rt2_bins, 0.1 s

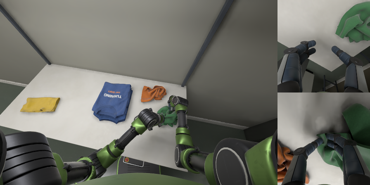R 535 -278 819, 0 0 -100, -98 -18 0, 9, tips 0 -11 146, 12 15 147, -12 16 146. L 330 -110 962, 0 0 -100, 39 -92 0, 41, tips 0 30 145, 12 -29 147, -12 -29 147. Base. Head 0 57. Camera 101 0 1740, 54 0 -84, 0 -100 0

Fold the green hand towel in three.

0 128 128 128 128 128 128 255 128 129 128 128 127 128 128 128 128 128 128 128 128 128 128 171 128 128 128 128 128 128 128 128 128 128 128 128 128 128
